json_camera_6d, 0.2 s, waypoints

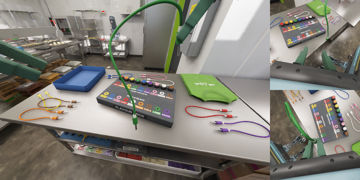R 113 -132 209, -37 61 70, 46 -53 71, 14. L -205 -45 185, 62 36 70, 47 54 -70, 46. Base. Head 0 37. Camera 1287, 0 -80 -60
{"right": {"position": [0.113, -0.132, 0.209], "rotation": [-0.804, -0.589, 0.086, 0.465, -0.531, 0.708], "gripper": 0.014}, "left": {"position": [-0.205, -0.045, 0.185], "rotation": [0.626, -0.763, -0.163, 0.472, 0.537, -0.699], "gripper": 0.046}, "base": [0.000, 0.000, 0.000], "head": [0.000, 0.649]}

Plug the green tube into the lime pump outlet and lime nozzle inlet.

{"right": {"position": [0.112, -0.132, 0.210], "rotation": [-0.805, -0.587, 0.088, 0.465, -0.530, 0.709], "gripper": 0.000}, "left": {"position": [-0.206, -0.045, 0.186], "rotation": [0.625, -0.763, -0.163, 0.472, 0.536, -0.700], "gripper": 0.046}, "base": [-0.005, -0.001, -0.015], "head": [-0.002, 0.649]}
